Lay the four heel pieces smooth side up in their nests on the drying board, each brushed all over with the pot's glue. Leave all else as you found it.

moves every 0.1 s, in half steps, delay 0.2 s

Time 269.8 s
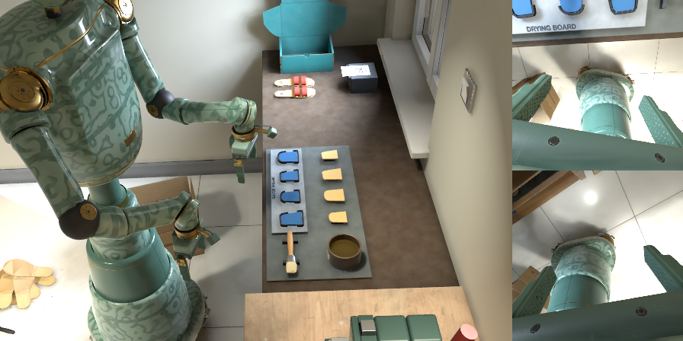C541 R436818521500600500470500405110e385729482 L474797596499600500471500404110e410751627

hold
L500498497
L508490484498504497500
L520476463494510495500e527490503
L530462443490516493500e545482507
L534452428487520492500e558474507
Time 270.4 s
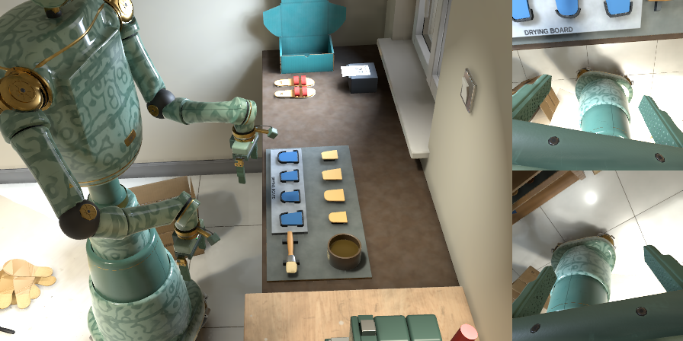C541 R436818521500600500470500405110e385729483 L476794592501600498468498405110e413750627

L532444419487524492500e568466507
L529438419490526493500e579454509
L526440431494526495500e584442513
L525446449496522498500e585432517
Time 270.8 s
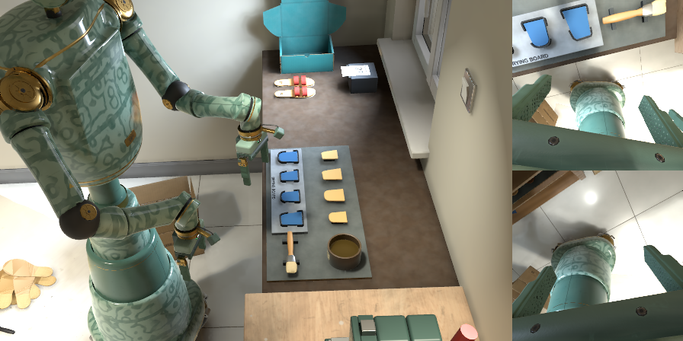C541 R436818521500600500470500405110e385729483 L483783575506599489451493413110e428742628

L525452474501516502500e584422520
R498498501 L530458500506508505500e581414525
L538460524509498506500e573408528
L548460544510490507500e561408529
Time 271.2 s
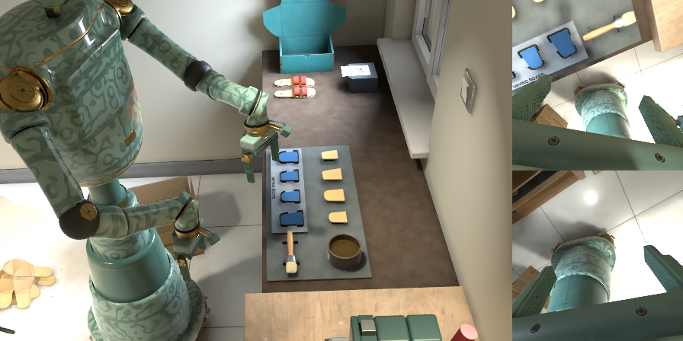C541 R436818521500600500470500405110e385729483 L489773568505599489441494419110e441731631

L554458560510482507500e551410529
L555458568509476506500e540416530
L555456568505474504500e530422530
L548458562504474502500e522434526
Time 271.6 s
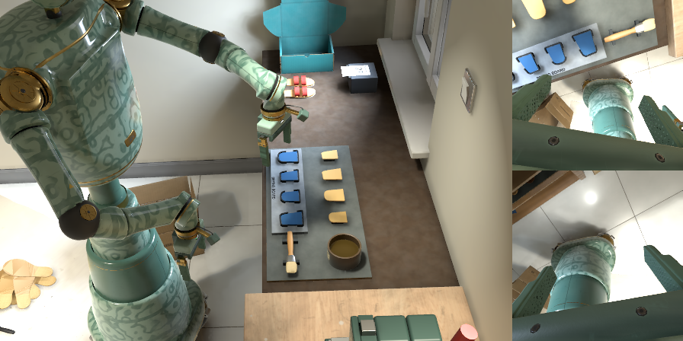C541 R436818521500600500470500405110e385729482 L500765578501600497450498414110e455711637

L538464552503478500500e516452518
L527472537500484500500e511464514
L515482521500490500500
L506492508
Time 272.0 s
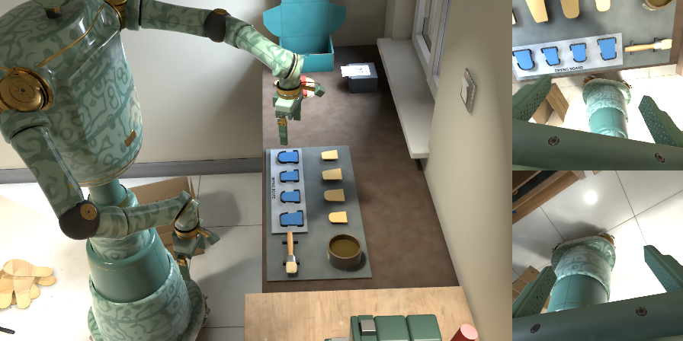C541 R436818521500600500470500405110e385729482 L510756591500600500466500406110e460696643

hold
hold
hold
hold
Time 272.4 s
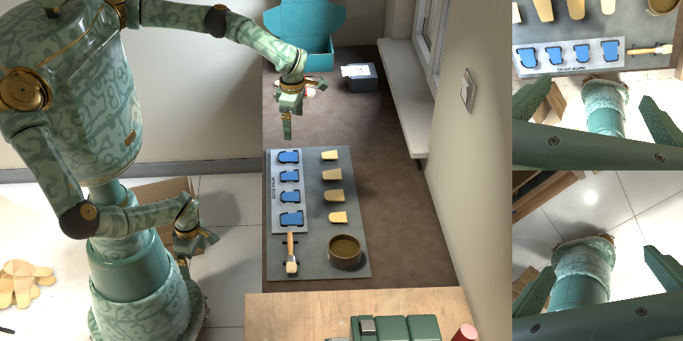C541 R436818521500600500470500405110e385729482 L511755592500600500469500405110e461694644

B502498502
B506495504
B510492507
B513488510
B516485513
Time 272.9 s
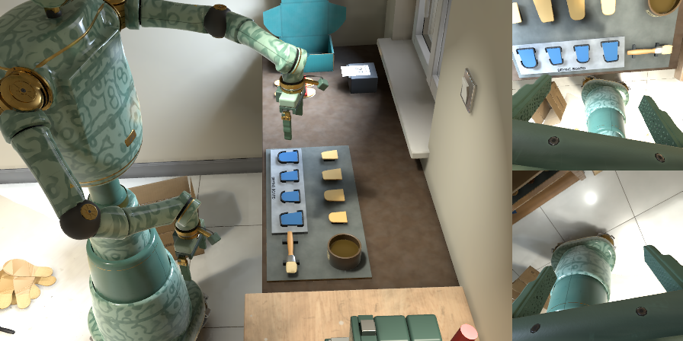C541 R437818520500600499471499404110e388729480 L512755592500600500470500405110e462694643

B519483516
B522481517
B524480518
B525479519
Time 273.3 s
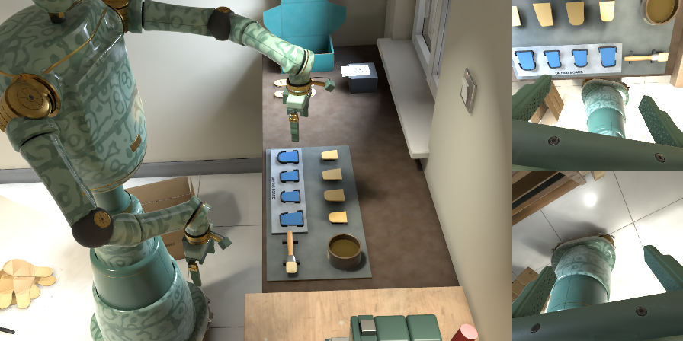C541 R445818515500600500474500403110e396729475 L516755590500600500473500404110e464694639

B525478520
B525478520
B525478520
B524480518
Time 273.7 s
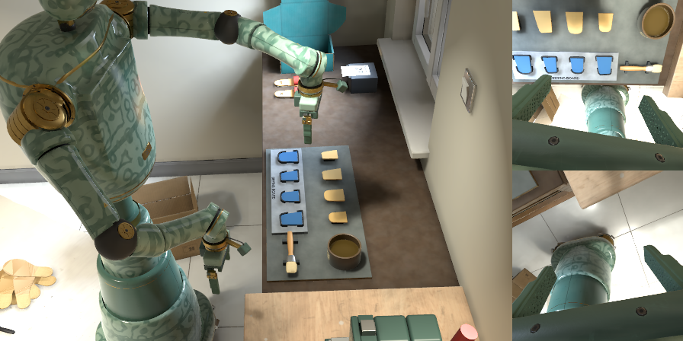C541 R457818508500600500480500402110e411729465 L525755587500600500479500402110e469694633

B521482516
B519483515
B516486513
B513489510
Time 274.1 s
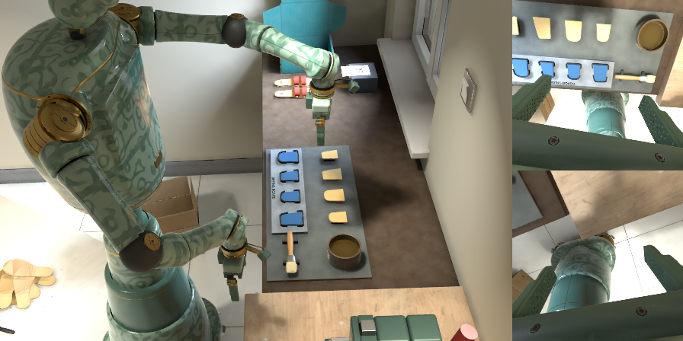C541 R469818502500600500486500401110e425729456 L532755585500600500485500401110e474694628

B509492507
B505495504
hold
hold
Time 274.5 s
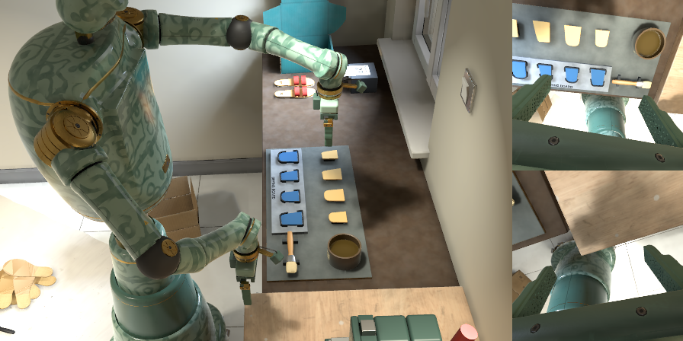C541 R476818499500600500489500401110e434729452 L536755584500600500488500401110e477694625

hold
hold
hold
R500482497 L500500500500500500460
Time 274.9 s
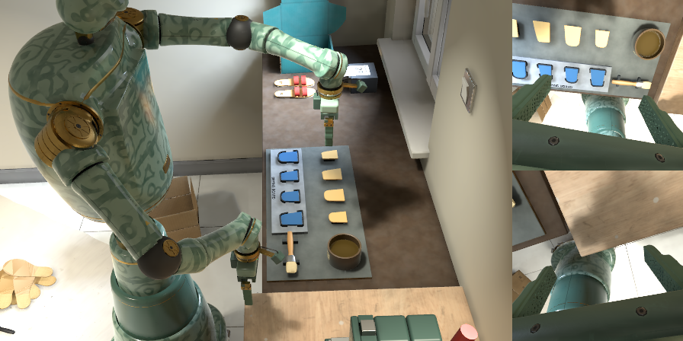C541 R476818499500600500489500401110e434729451 L536755584500600500488500401110e477694625

R501462494 L499498498500498500460
R504434489 L499498498500496500469
R507410485 L500498497500496500500
R507398482 L502500496500496500500
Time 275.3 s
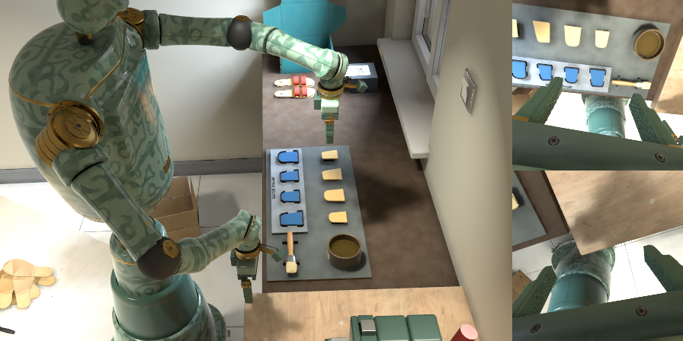C541 R477812498500600500489500401110e434725447 L537755583500600500489500401070e477694624

R507394482 L502500496500494500500
R505394484 L502498496500494500500
R505394484 L502498496500494500500
R507392482 L502498496500494500500
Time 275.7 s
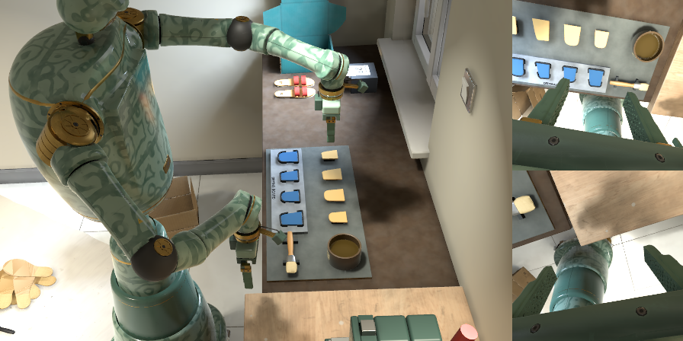C541 R479789494501600500489500401110e435713439 L537755583500600500493500400068e477693623

R508392484 L502500496500494500500
R508394484 L500500497499494498500
R507402482 L500498497499494498500
R504424489
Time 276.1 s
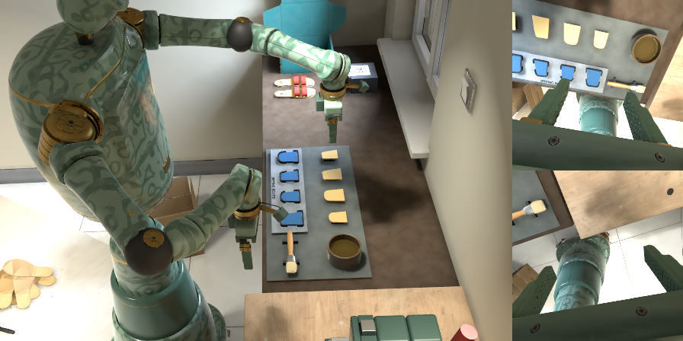C541 R480768491501600500489500401110e436704435 L538755582500600500497500400068e478693621

R502450493 L500498500500498500500
R502476496 L500500500
hold
hold
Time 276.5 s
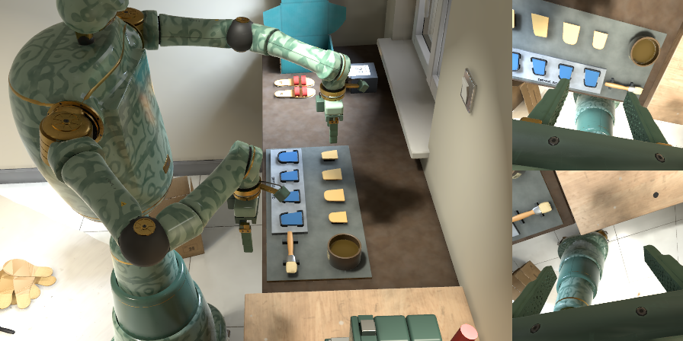C541 R481752488501600500489500401110e436694432 L538755581500600500500500400068e478693621

hold
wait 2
L497498500
hold
hold
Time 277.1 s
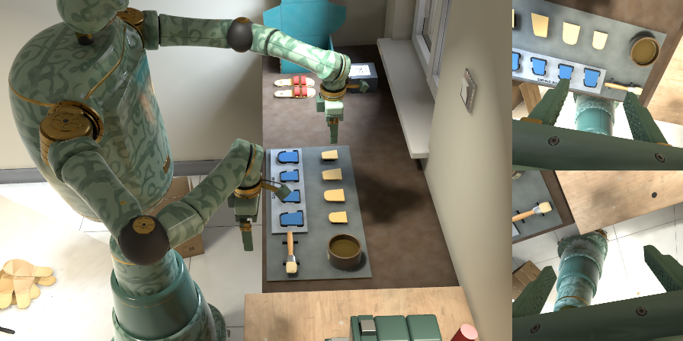C541 R481751488500600500489500401110e436694432 L538755581500600500500500400068e478693621

hold
R498500501 L500500500
R498506501e503502500 L500506500e500510497
R500516500e503508500 L498516501e500524500
R500524500e504518499 L498524501e501532502
R499530498e503526498 L500530500e501538502
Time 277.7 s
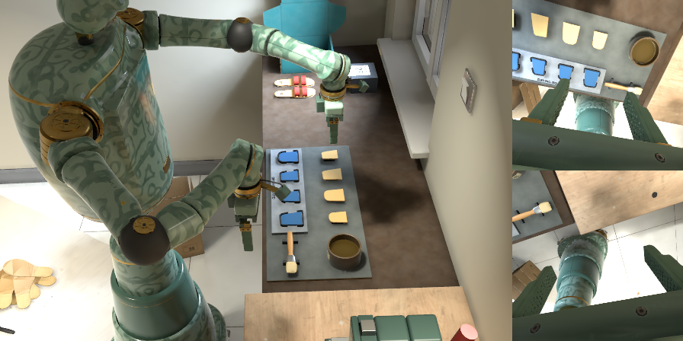C541 R481752488500600500489500401110e436695432 L538756581500600500500500400068e477696621

R499536498e503532498 L500538500e503544500
R500544500e504536499 L500544500e501548502
R498548501e504540499 L498548501e501550502
R498542501e504538499 L498544501e501546502
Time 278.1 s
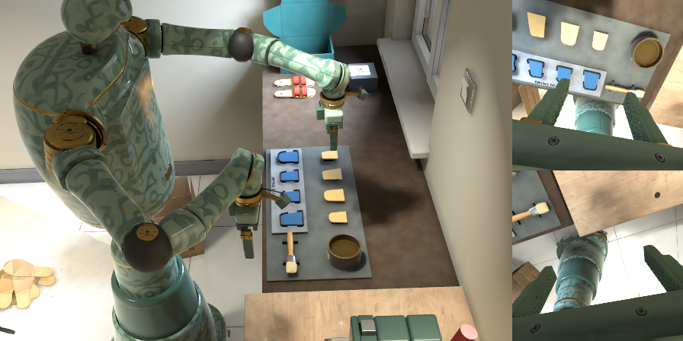C541 R481759488500600500489500401110e437699432 L538763581500600500500500400068e478703621

R500534500e504532499 L500534500e504538502
R499534498e504534499 L498534501e504538502
R497530500e503532498 L498532501e504536505
R498532501e504532499 L499534498e505538504
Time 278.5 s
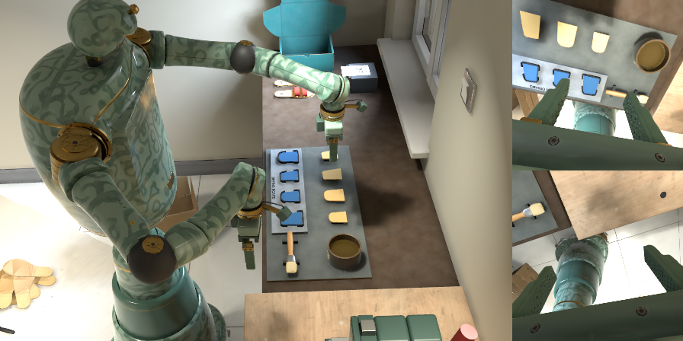C541 R481769488500600500489500401110e437708431 L538772581500600500500500400068e478713622

R500536500e506536498 L499536498e505540504
R499540498498500501500e506538498 L498540501e505544504
R499536498e506534498 L500534500e505540504
R500534500e506534498 L500534500e505538504
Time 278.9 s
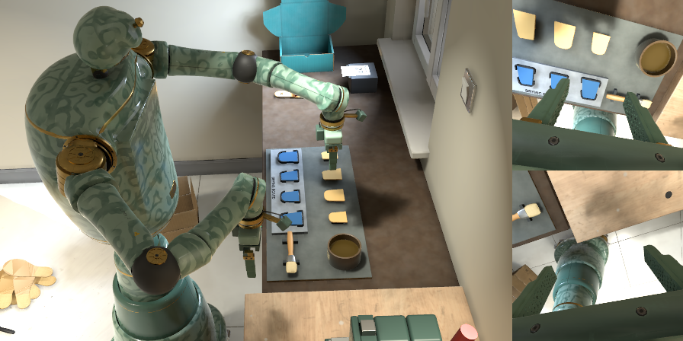C541 R481776488500600500489500401110e438715431 L538780581500600500500500400068e479721623

R498534501e505534496 L498534501e506538505
R498536501e505536496 L498536501501500502500e506540505
R500540500e505540496 L498540501e506544505
R500540500e505540496 L500540500e506546508
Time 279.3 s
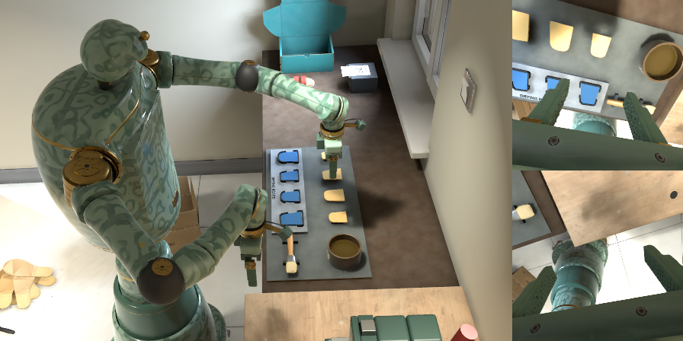C541 R481786488500600499489499401110e439725430 L538790581500600500500500400068e480733625

R500540500e505540496 L500540500e506546508
R498538501e505540496 L499540498e507544510
R498540501e505540496 L500540500e507544510
R499544498e505542496 L498542501e507546510
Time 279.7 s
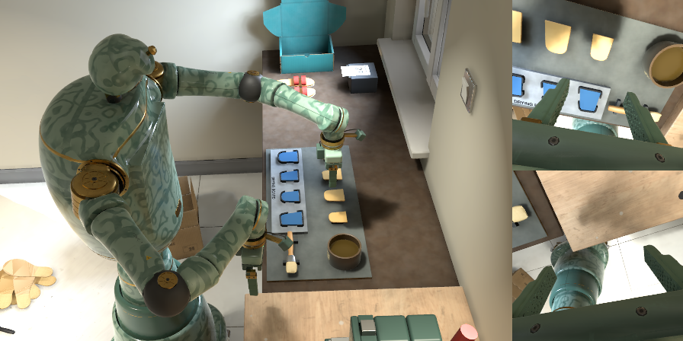C541 R481794488500600499489499401110e440732430 L538798581499600500500500400068e481740626

R500542500e505542496 L498540501e507544510
R498536501e506540495 L500538500e507542510
R498538501e506540495 L500540500e509542508
R500540500e506540495 L498540501e508542511
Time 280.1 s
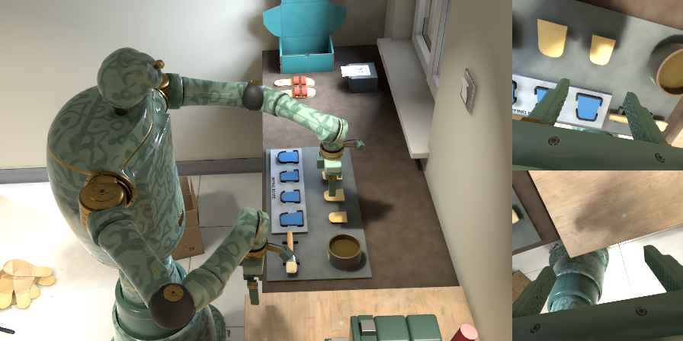C541 R481804488500600499489499401110e442743428 L538808581499600500500500400068e483753628

R500540500e506538495 L498540501e508542511
R497540500e506540495 L499540498e509542508
R497536500e506538495 L500536500e510540510
R500538500e508540494 L498536501e509540513
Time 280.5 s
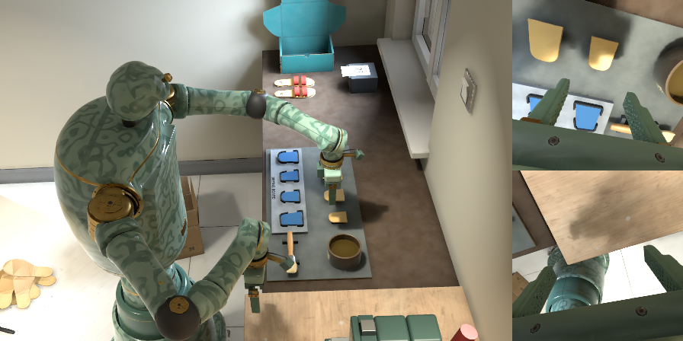C541 R481812488500600499489499401110e443750428 L538816581499600500500500400068e485760630

R500540500e508540494 L498538501e509542513
R500534500e508538494 L500534500e511538512
R498528501e508534494 L499528498e512534513
R498520501e506526495 L497520500499500498500e510524510
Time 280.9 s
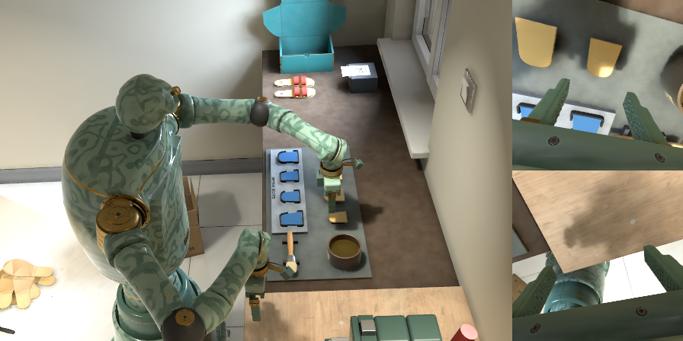C541 R481821488500600499489499401110e445759427 L538825581499600500500500400068e487769632

R498512501e502514496 L500510500e505512506
Re500504497 L498502501e502502503
hold
R500500500
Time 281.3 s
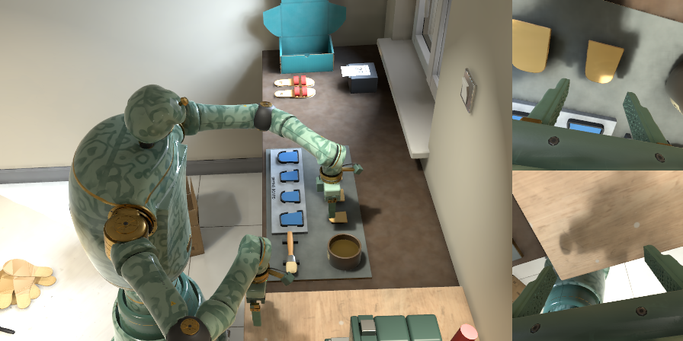C541 R481826488500600499489499401110e447765426 L538829581500600500500500400068e489774635

hold
hold
L507508500
L514516499
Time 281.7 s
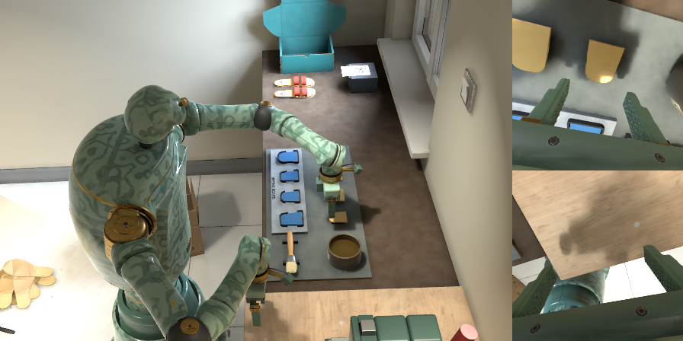C541 R481826488500600499489499401110e447765426 L538830581500600500500500400068e489774635

L522526499
L524532499
L517532500
L507528500
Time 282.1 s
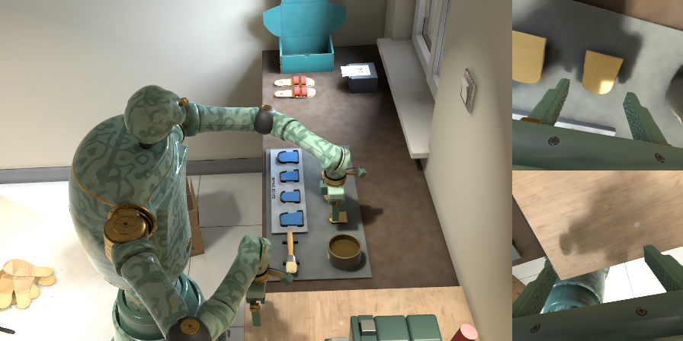C541 R481826488500600499489499401110e447765426 L542834581500600500500500400068e490776632

L503524500
L500518500
hold
L497502500
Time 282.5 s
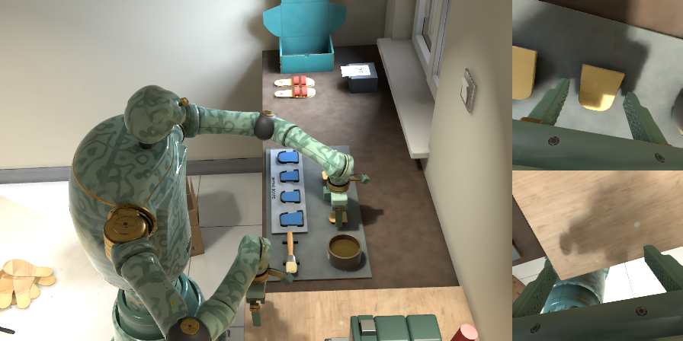C541 R481826488500600499489499401110e447765426 L544841581500600500500500400068e489779629

hold
L498500501500502500472
L500500500
hold
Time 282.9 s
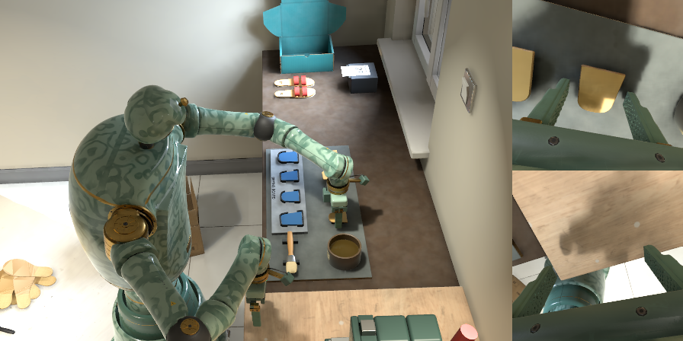C541 R481826488500600499489499401110e447765426 L543841581500600500500500400058e489780629

hold
hold
L500500500500500500494
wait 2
L498486501
L494472505
L476468518
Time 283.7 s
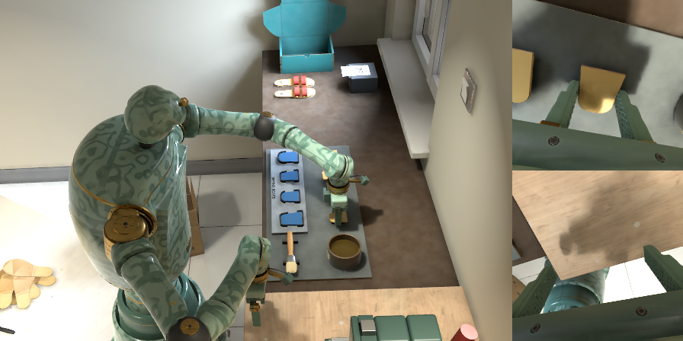C541 R481826488500600499489499401110e447765426 L543841581500600500499500400046e489780629

L456472535
L438478548
L428482558
L423486561
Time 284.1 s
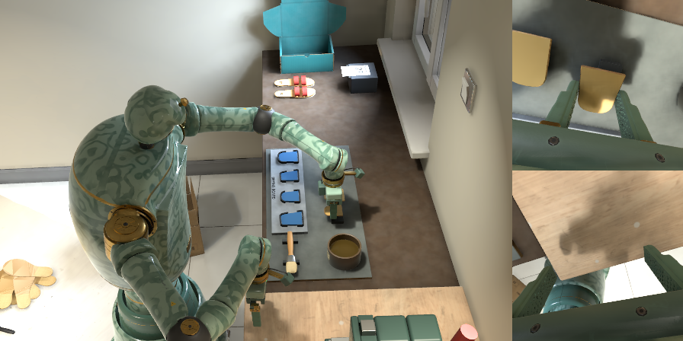C541 R481826488500600499489499401110e447765426 L539835585501600500499500400046e488777637

L421486561
L422486560
L430488554
L448492541
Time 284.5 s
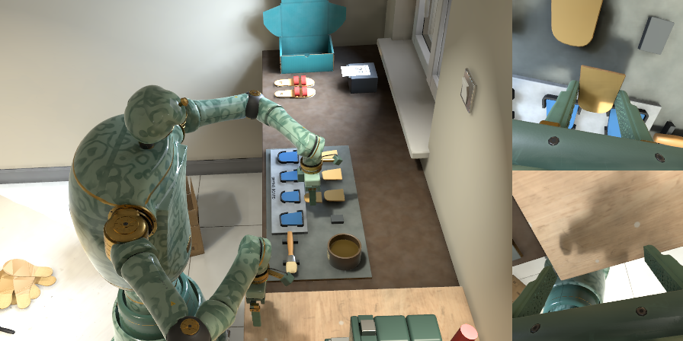C541 R481826488500600499489499401110e447765426 L522831598501600500499500400046e479775656

L465494526501498502500
L482496513
hold
L500500500
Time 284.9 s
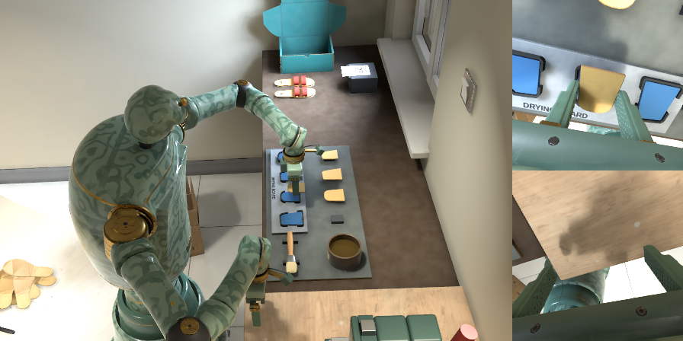C541 R481826488500600499489499401110e447765426 L510829607500600500500500400046e470772667

hold
hold
hold
L488512501
L480524500500502500500
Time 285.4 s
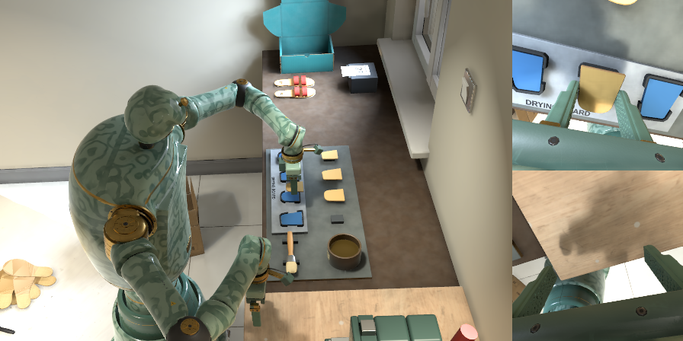C541 R481826488500600499489499401110e447765426 L510829607500600500500500400046e470772667

L480532500
L486534501
L493528500
L498520501
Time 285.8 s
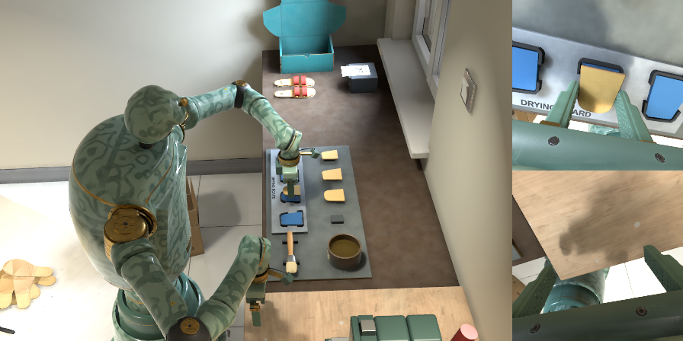C541 R481826488500600499489499401110e447765426 L507835607500600500499500400046e468775668

L498510501
L498502501500500500515
hold
hold
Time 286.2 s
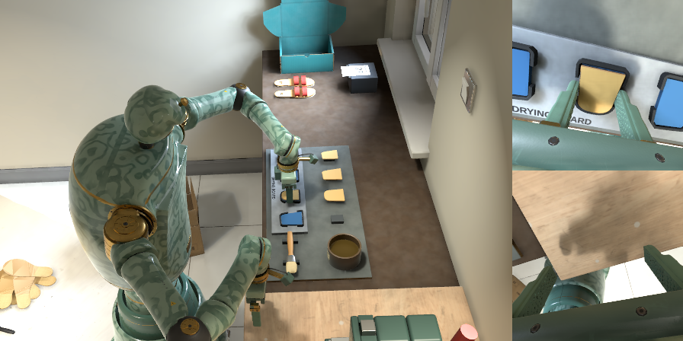C541 R481826488500600499489499401110e447765426 L506839607500600500499500400046e467776668

hold
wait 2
L499484498
L504470499500500500517
L523466501
